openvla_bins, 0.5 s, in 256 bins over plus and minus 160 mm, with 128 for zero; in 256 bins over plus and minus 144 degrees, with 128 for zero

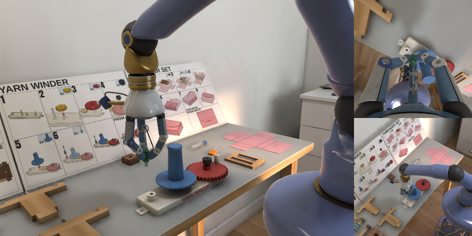R -71 79 676, 2 96 27, 67 -22 71, 8, tips 0 -12 145, 11 6 146, -10 6 146. Base. Camera 378, -3 -96 -26

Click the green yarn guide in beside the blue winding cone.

136 167 118 128 136 130 40 128 128 128 128 128 128 128 128 128 128 128 128
